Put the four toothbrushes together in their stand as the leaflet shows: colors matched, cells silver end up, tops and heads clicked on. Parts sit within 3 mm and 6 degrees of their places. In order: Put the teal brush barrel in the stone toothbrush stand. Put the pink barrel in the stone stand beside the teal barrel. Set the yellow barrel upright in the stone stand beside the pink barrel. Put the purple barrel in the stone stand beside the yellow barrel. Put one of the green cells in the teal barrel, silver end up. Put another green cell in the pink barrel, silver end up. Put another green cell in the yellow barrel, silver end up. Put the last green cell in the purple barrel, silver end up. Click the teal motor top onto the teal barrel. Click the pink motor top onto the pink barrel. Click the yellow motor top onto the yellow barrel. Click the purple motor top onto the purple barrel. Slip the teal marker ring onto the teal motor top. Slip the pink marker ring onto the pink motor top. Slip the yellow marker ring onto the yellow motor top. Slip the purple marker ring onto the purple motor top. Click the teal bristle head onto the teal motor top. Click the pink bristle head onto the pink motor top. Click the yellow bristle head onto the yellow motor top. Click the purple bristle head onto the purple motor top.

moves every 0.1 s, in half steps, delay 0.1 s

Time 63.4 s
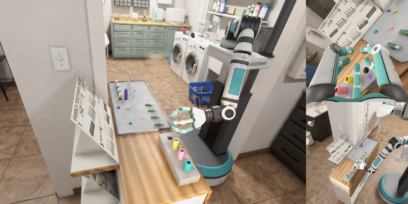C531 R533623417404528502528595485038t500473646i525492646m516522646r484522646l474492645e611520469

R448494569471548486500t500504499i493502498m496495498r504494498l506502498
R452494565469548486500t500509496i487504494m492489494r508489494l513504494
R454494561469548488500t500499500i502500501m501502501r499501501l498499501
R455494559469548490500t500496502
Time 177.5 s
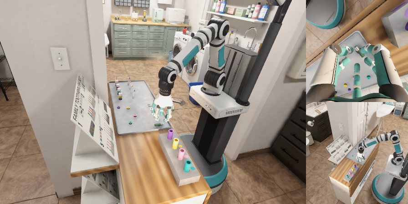C531 R523639443500600500405500469042t500471647i528491646m517523647r483524646l473491647e589529504

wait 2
R502498504500502500500
hold
R500498502
hold
Rt500502500i499500500m498499500r501499500l502501500
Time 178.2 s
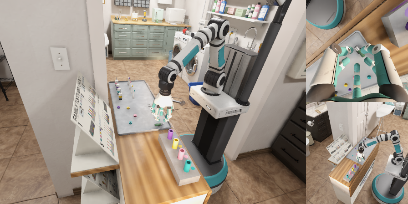C531 R523639443500600500405500470042t500471647i528491646m517523647r483524646l473491647e589529504

R502500502m498498499l502501499
R502504500t500505498i494502498m496494497r504495498l506502497
R502516498498502500500t500501500i498500500m499499500r501498500l501500500
R502528498t500502499i497501499m498498499r502498499l503501499
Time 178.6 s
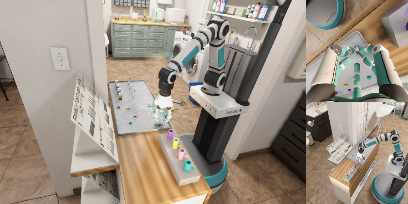C531 R523641443500600500404500470035t500475646i525492646m515520645r485521646l476492645e589529503

R502536500t500499501i501499501m501502502r499501501l498499502
R502534502i501500501m501501501
R502522502
R500508502
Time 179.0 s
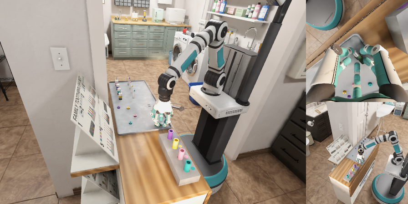C531 R523648442500600500404500471036t500474646i525492646m515521647r485521646l475492647e587530501

R498502502
R494498500
R486498499
R480498497
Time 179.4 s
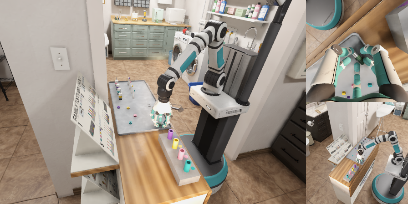C531 R522649442500600500404500471036t500474647i526492647m515521647r485521646l475492647e586531500

R476498495
R476498495
R478498495
R478496495
